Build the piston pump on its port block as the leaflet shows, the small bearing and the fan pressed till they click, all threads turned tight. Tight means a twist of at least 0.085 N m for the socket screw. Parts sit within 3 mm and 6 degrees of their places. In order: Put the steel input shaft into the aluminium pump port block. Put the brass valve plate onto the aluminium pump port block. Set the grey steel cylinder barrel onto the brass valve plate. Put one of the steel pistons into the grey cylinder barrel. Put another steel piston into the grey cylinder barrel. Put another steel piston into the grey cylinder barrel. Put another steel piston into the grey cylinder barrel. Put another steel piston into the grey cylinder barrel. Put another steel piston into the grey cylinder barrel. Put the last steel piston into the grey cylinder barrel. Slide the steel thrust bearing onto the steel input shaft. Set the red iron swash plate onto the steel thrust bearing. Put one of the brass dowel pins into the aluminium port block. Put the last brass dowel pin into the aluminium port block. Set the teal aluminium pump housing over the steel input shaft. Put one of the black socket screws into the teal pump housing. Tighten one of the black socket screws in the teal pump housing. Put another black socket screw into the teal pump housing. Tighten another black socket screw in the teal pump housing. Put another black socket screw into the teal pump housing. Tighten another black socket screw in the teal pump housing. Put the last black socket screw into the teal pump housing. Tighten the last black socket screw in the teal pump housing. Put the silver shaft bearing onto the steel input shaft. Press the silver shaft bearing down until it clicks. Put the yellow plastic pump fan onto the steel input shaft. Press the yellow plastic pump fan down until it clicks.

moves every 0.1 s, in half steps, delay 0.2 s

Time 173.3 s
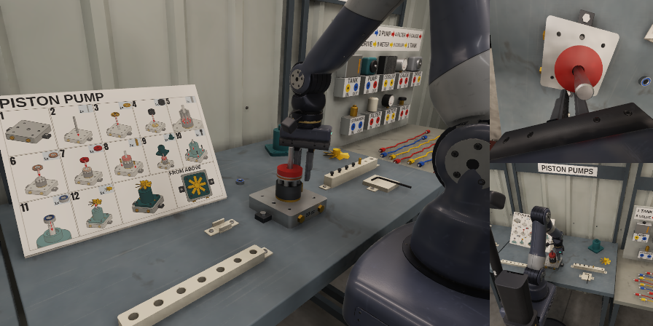C520 R531573423500600499406500534013e560448379

hold
hold
R500500500
R500508500
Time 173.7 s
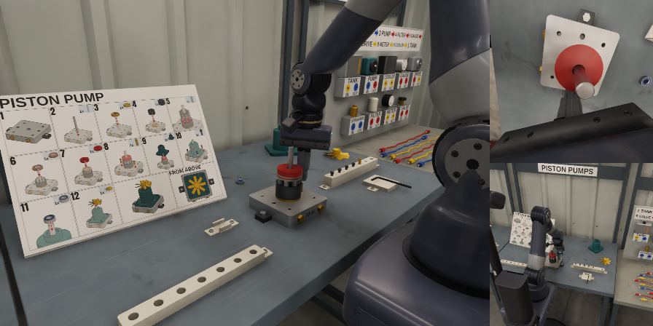C520 R531573423500600499406500534000e560448379

R500516500
R502516499
R502512499
R502518499
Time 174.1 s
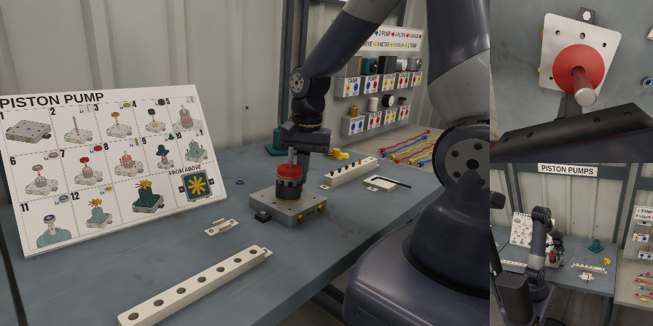C520 R531575423500600499406500534000e559449381

R502520499
R501522497
R501524497
R502526499
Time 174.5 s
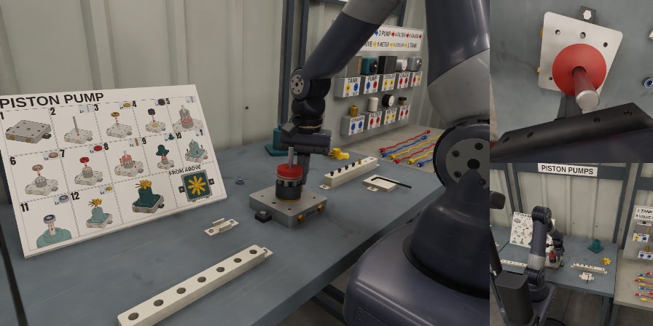C520 R531576423500600499406500534000e559449382

R502528499
hold
hold
R502506499
R502482499
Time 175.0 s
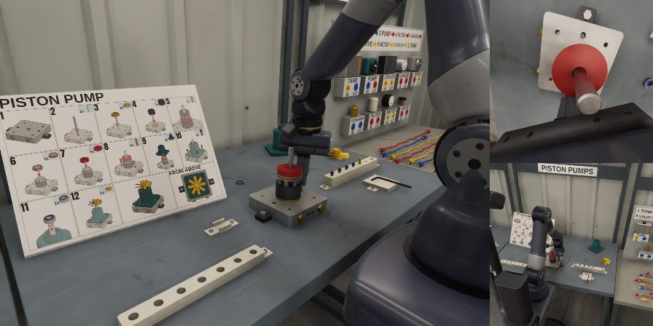C520 R531577423500600499406500534000e559449382

R503454501502498499500
R507438505503494501520
R526446521501480502500
R546462540500462500500
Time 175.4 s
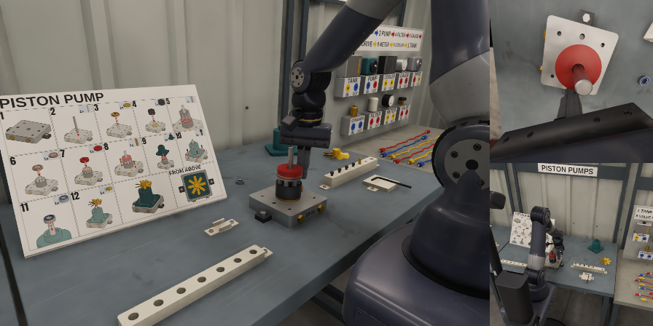C520 R531569424500600500405500532004e563447376

R563476560499446498500
R576484574499434498500
R584486579500426500500
R589486581500422500500
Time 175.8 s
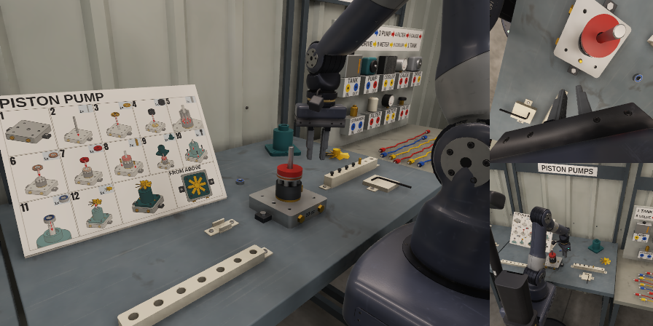C520 R542563434500600499400500501020e567446376

R590492583502422499500
R590498583502422499500
R587508582502422499500
R586516580502424499500
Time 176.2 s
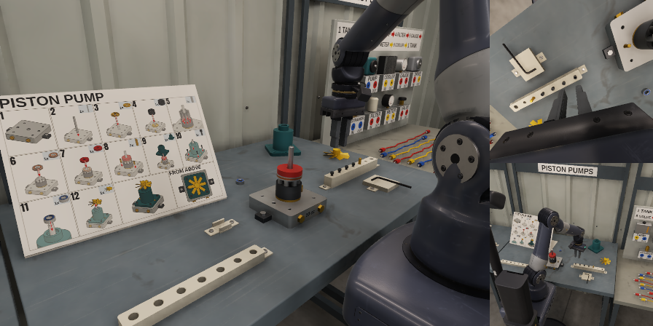C520 R561561452499600499416499446020e572448385

R574522568502436499500
R560526553501448497500
R539522534501464497500
R521516521502480499500
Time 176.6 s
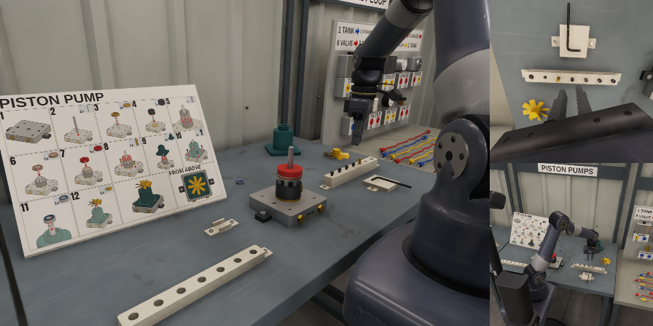C520 R580565469499600499458499409020e580456401

R508512507
R503512501
R499512498
R499512498500500500500
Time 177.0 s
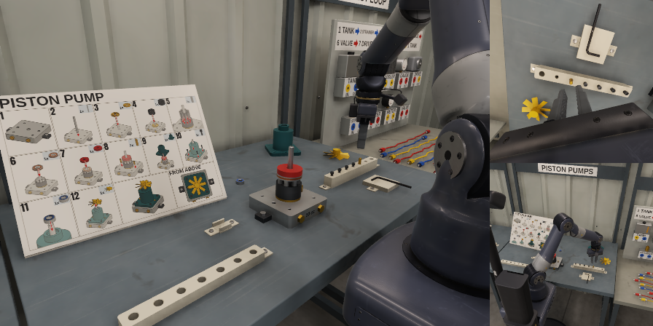C520 R583568472499600500467499406020e581458403

R499512498
R500512500
R500512500
R502512499
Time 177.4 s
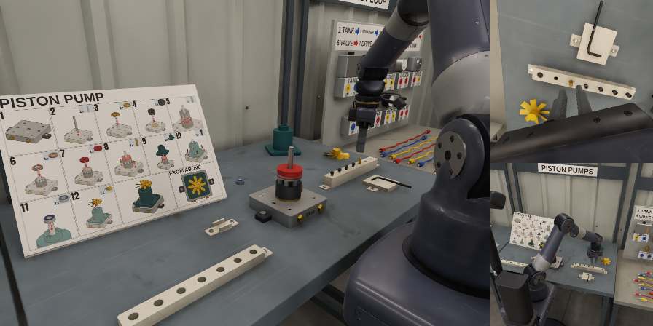C520 R582571472499600499467499406020e581459405

R501518497
R499524498
R499526498
R500526500
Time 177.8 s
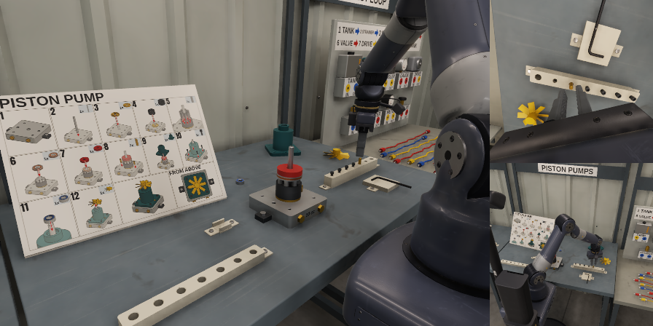C520 R582575471499600499467499406020e581460407

hold
R502504499500500500480
hold
hold
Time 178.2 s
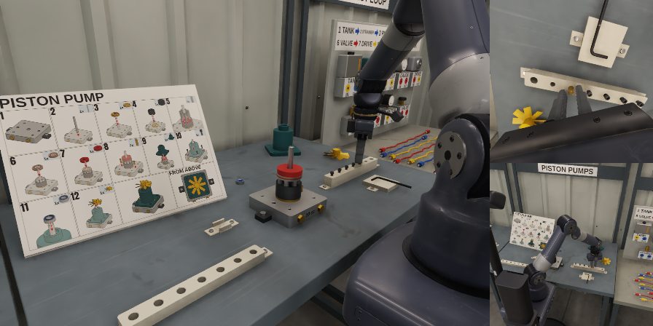C520 R582579472499600499467499406019e581462409

hold
hold
hold
R499476498
R499452498
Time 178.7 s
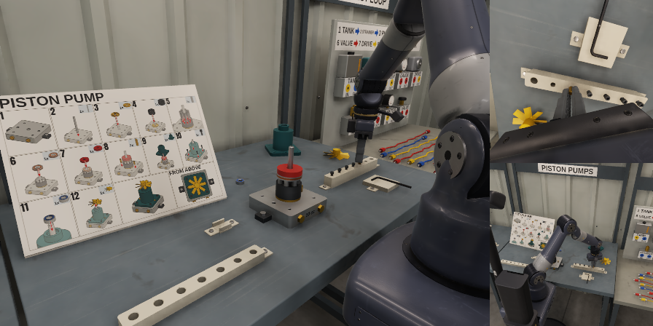C520 R583579472499600499467499406006e581462409

R499440498
R498438496
R486438485500496500500
R469444469500492500500
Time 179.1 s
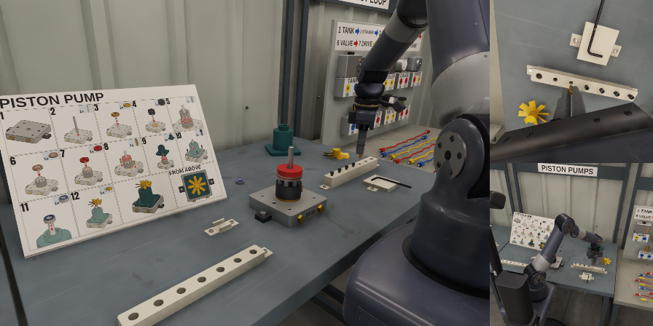C520 R582571472499600500467499406006e581459405

R447456450500488500500
R431470436500486500500
R419474426498484501500
R414474420498482501500
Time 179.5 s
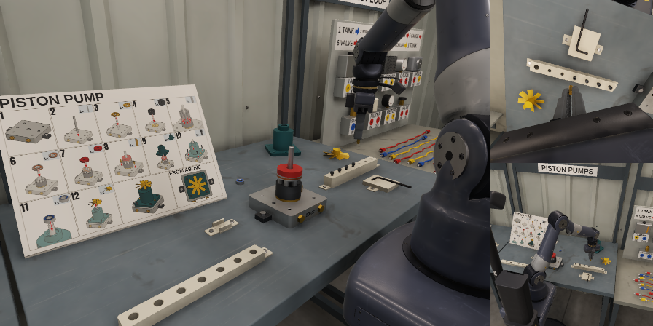C520 R574558464499600500473500404006e577451391

R413474418498482501500
R413474418498482501500
R413474418498482501500
R412474416501480502500
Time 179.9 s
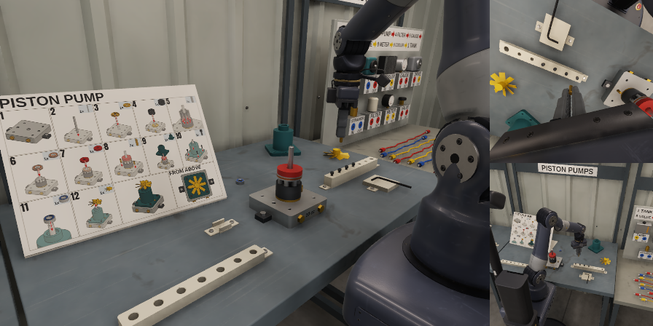C520 R555553447500600499486499401006e572445377

R413474418501480502500
R413474418498482501500
R411474419498482501500
R415474422498482501500
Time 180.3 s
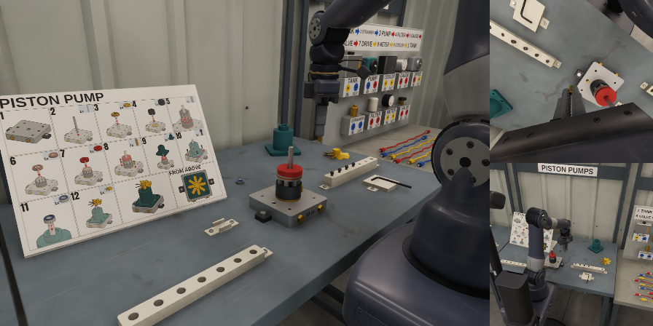C520 R536547429500600500501500400006e571443365

R422476427498482501500
R434484439499486503500
R448506454499490503500
R465532470498492501500
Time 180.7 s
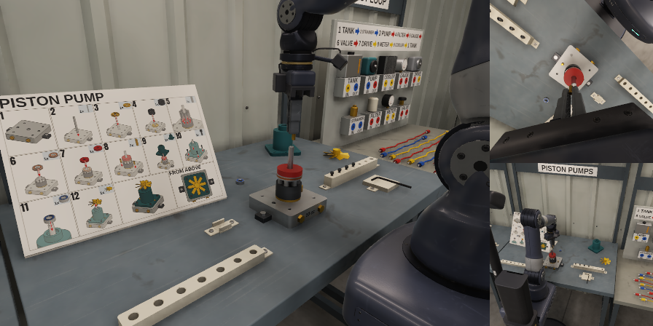C520 R520542414500600500512500401006e571442360

R481554485
R496566496
R500568500
R501568502
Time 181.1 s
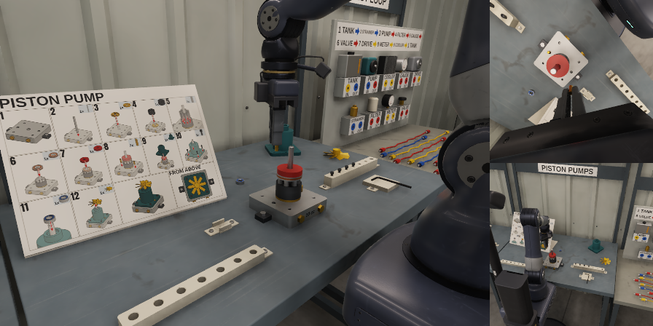C520 R512548407500600499518499402006e567443362

R503568501
R503566501
R502558499
R500546500
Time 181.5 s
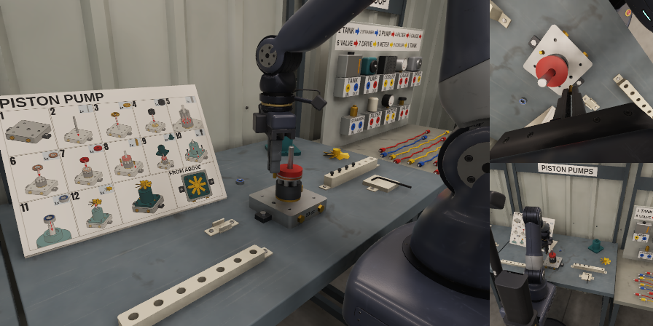C520 R512563407500600499518499402006e559445368

R502526499
hold
hold
hold
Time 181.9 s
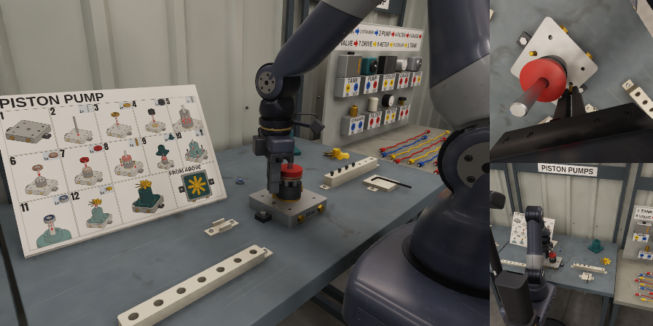C520 R512574406500600499518499402006e553448373

R501498502
hold
hold
hold
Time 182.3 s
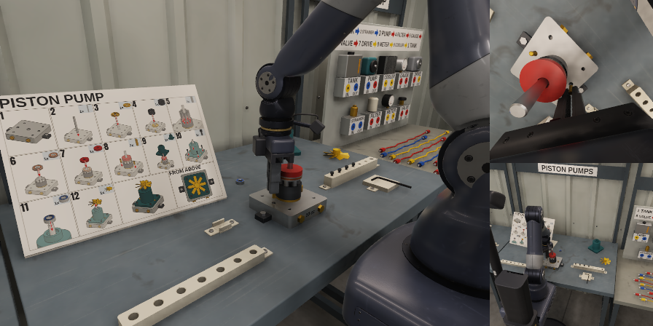C520 R512574407500600499518499402006e553448373

R502508499
R502516499
R501518502
R501516502
R500514500
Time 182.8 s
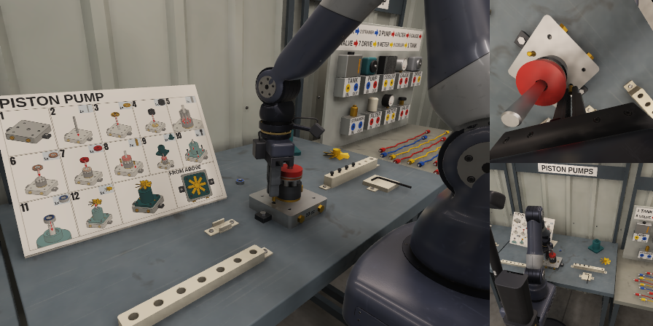C520 R512576407500600499518499402006e552449374

R502516499
hold
R501512502
hold
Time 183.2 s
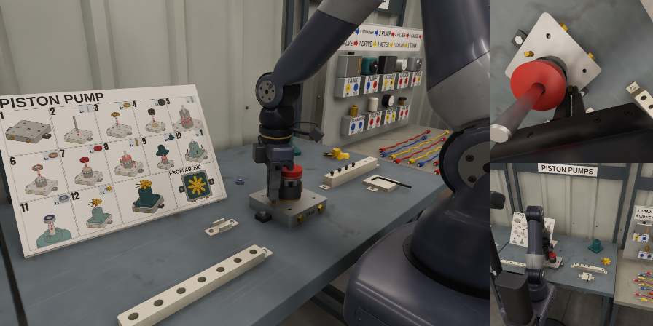C520 R512578407500600499518500402006e550450375

hold
R501504502
R501500502501500502510
R501500502501500502507
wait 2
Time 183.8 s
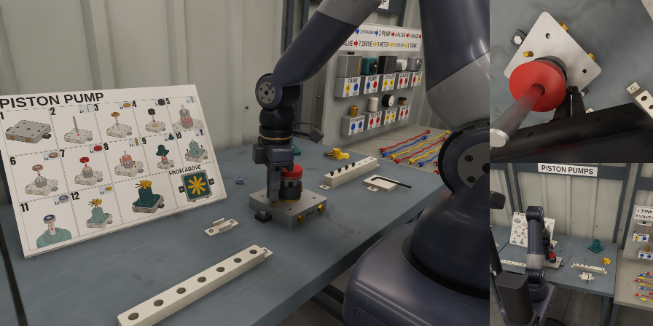C520 R512578407500600499518499402006e550450376

R502496499
R502488499
R502478499
R502476499499500498500
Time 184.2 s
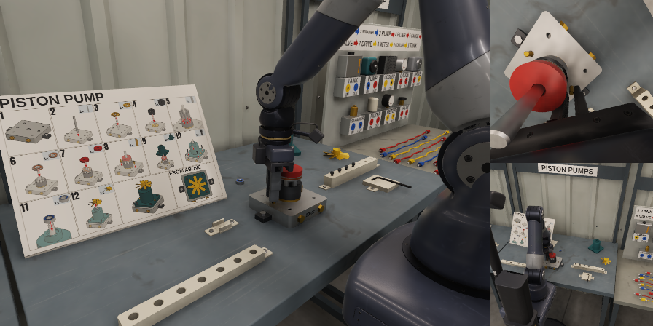C520 R512578407499600499518500402013e550450375

R502480499
hold
R500496500
R500498500500500500487
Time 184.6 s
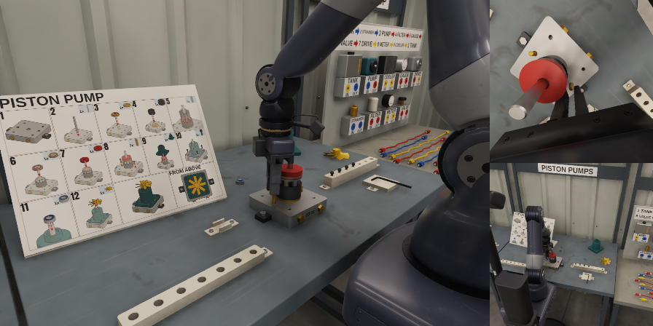C520 R512574407500600499518499402013e553448373

hold
hold
R503500501
hold
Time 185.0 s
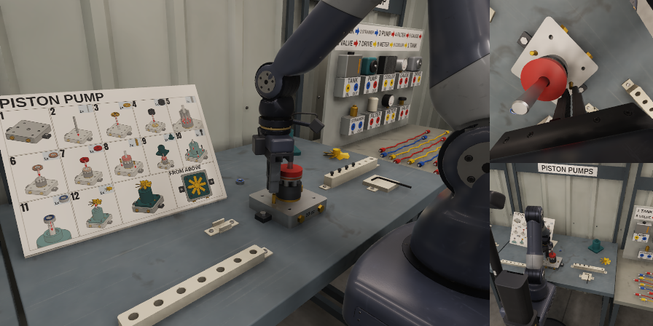C520 R512573407500600499518499402003e553448373

R502508499
R502516499
R502516499
R503510501
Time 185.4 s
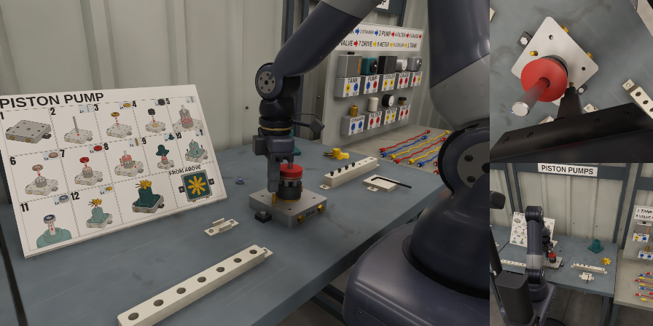C520 R512574407500600499518499402000e552448373

R502512499
R502516499
R502520499
R503522501
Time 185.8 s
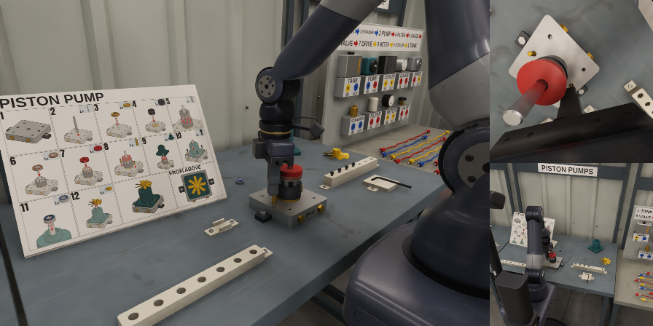C520 R512575407500600499518499402000e551449374

R503524501
R502524499
R502524499
R502528499
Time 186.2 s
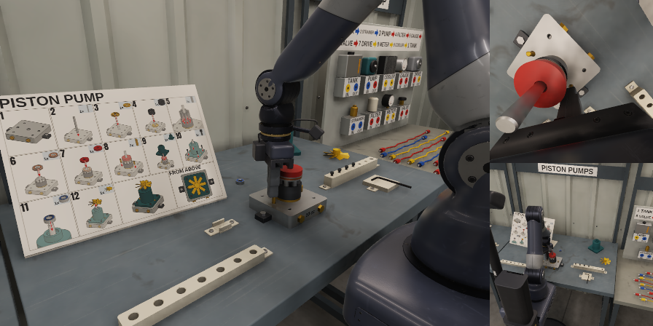C520 R512577407500600499518499402000e550449375

hold
hold
R502504499
R502480499
R500454500
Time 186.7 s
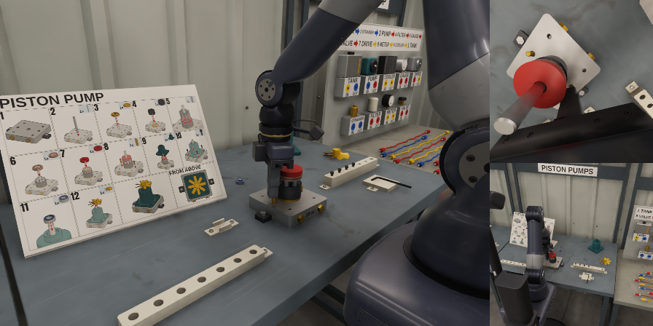C520 R512577407500600499518499402000e550449375

R501436502
R503432501
R501436506500498500540
R495448527502492499540
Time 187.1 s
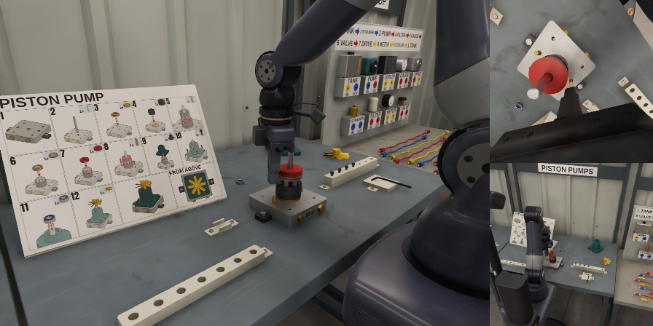C520 R512566407500600499518499402000e556447370

R488464553504486500540
R483484582504478500540
R482498605505472497540
R489504617507466496540
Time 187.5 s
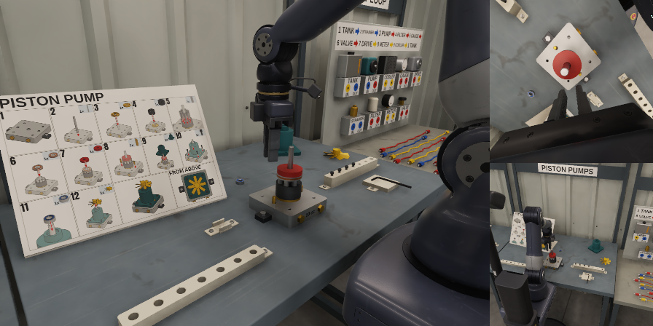C520 R510556415500600501526501403025e560445368

R495504625508464498540
R507504628508464498540
R521504628509462496540
R531504625509462496500
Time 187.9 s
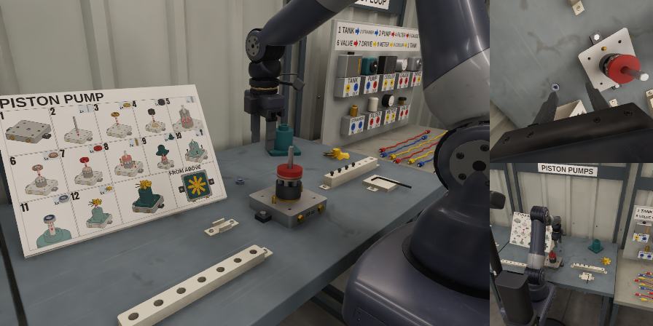C520 R508557445501600506553505415065e552452385

R536504623509462496500
R540504621511464495500
R540504621510464493500
R540504621508462494500
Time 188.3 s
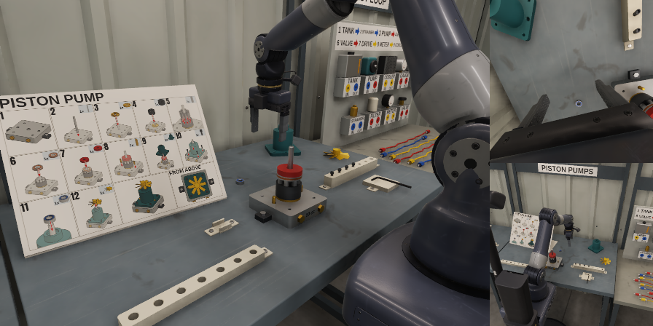C520 R514558469502599511572507431096e551458396

R542504622508462494500
R542504622509464491500
R540504621509464491500
R536502614507466492500
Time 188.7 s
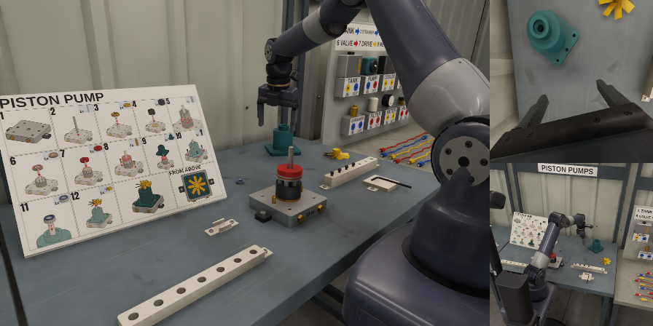C520 R524560499503598518591505458096e553473414

R536502605507468492500
R528502580507476492500
R518500554506484495500
R510498529504492498500
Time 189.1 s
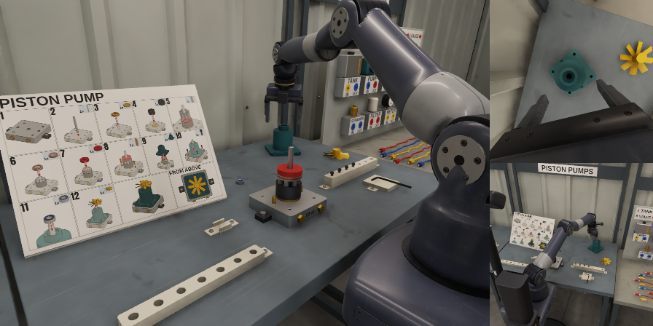C520 R531561520504597522598501478096e554486425

hold
hold
hold
R499498498
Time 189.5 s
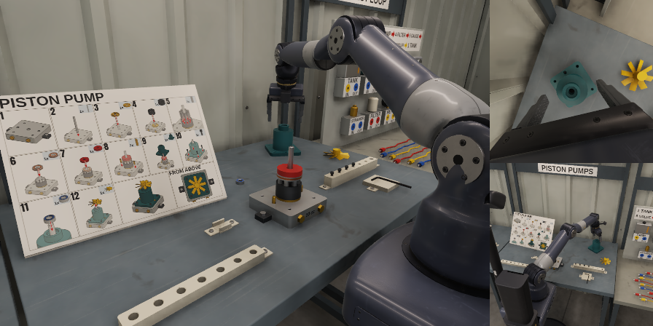C520 R533561525504597524599500484096e555494430

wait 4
R501498497
R500498496
hold
hold
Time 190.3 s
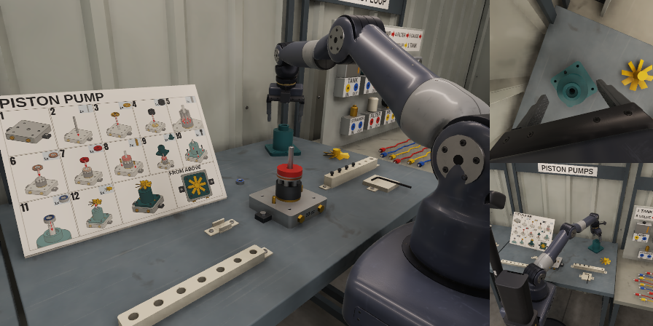C520 R532561525504597524599500483096e555494430

hold
R500516500
R498534501
R500544500
R501544497
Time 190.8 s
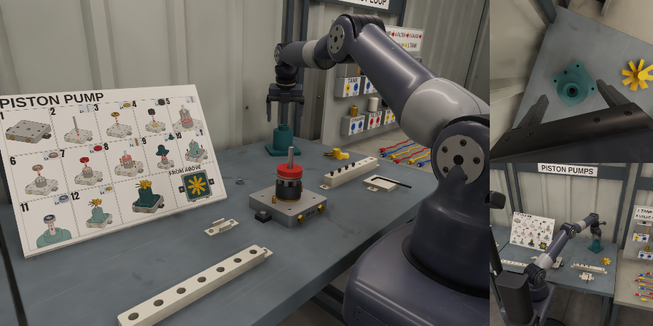C520 R532562525504597525599500483096e555494430

R501542497
R501532497
R501518497
hold
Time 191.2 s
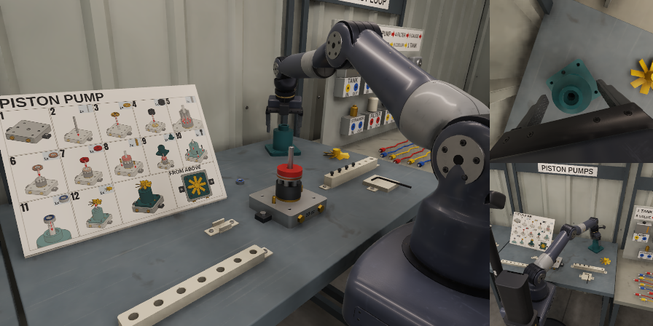C520 R532573525504597524599500483096e554498431

hold
R500498500500498500466
hold
hold
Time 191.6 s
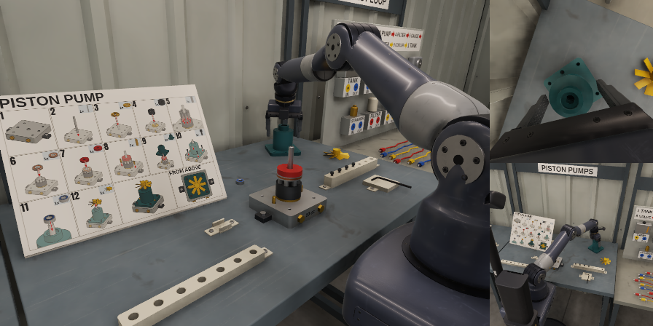C520 R532575525504597524599500483096e554498431

hold
hold
R501498497
hold
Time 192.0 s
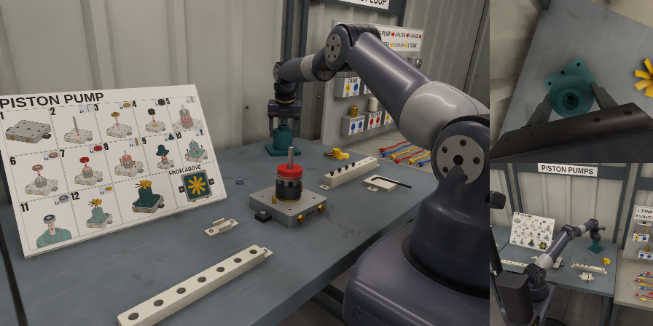C520 R532575525504597524599500484072e554498431

hold
R501474497
R500450496500502500500
R499430485501504502500
R499428467501508502500
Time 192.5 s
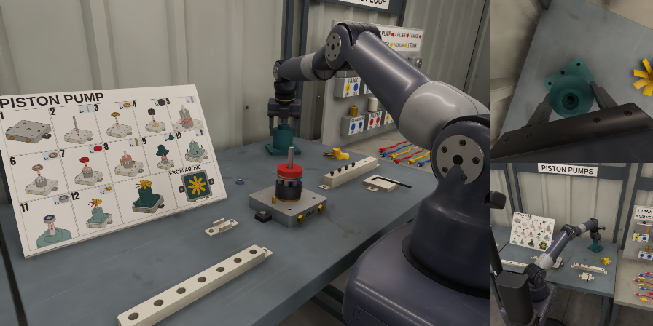C520 R532572525504597524599500484072e554498431

R497438439500516500500
R492452412498522501500
R490460394498526501500
R492460388498528501500
